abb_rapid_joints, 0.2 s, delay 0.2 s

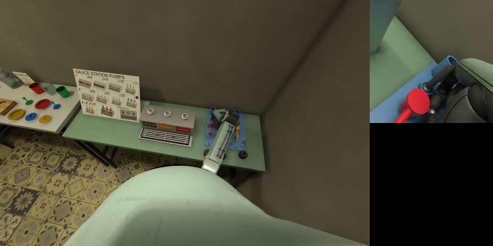R joints 35 18 81 17 -66 -34, 621 -296 8, 0 -7 -100, 100 -7 1, 0, tips 22 41 129, 25 69 130, 8 52 81, -13 49 72. Torso joints 637. Base. Head -8 56. Camera 101 -10 845, 55 -8 -83, -14 -99 0
MoveAbsJ [34.9,18.5,81.1,16.9,-65.7,-34.4], vmax, fine, tool0;
g_MoveTo 0.3;
Set_thumb [22.4,41.1,128.5];
Set_index [24.9,69.4,130.3];
Set_middle [8.4,51.7,81.5];
Set_ring [-13.4,48.7,72.5];
Set_torso [637.1];
Set_base [0.0,0.0,0.0];
Set_head [-8.1,56.0];

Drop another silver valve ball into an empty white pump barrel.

MoveAbsJ [34.9,19.4,88.4,15.9,-73.5,-31.8], vmax, fine, tool0;
Set_thumb [23.1,44.4,127.3];
Set_index [24.9,65.4,129.3];
Set_middle [8.4,52.9,78.5];
Set_ring [-13.4,50.3,69.5];
Set_base [0.1,0.0,0.0];
